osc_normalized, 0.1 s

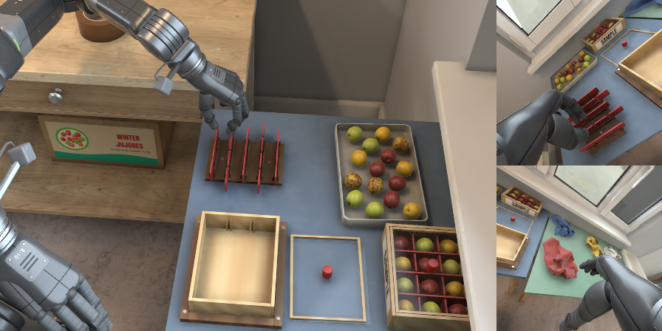R 430 -74 266, 0 0 -100, 100 -9 0, 96, tips 15 -12 123, 21 106 124, 4 106 125, -13 107 122, -28 104 102. L 427 447 109, -1 0 -100, -97 -25 1, 15, tips 15 -31 125, 24 -61 126, 6 -61 126, -10 -41 66, -21 -39 60. Camera 801 -382 1034, -24 61 -76, 93 36 0

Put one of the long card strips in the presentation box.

[0.000, 0.000, 0.000, 0.000, 0.000, 0.000, -1.00, 0.000, 0.000, 0.000, 0.000, 0.000, 0.000, 0.000, 0.000, 0.000, 0.000, 0.000, 0.000, 0.000, 0.000, 0.000, 0.015, -0.001, -0.068, 0.000, -0.001, 0.018, 0.86, 0.000, -0.019, 0.000, 0.000, 0.010, 0.000, 0.000, 0.013, 0.000, 0.000, 0.001, -0.018, 0.005, -0.006, -0.012]
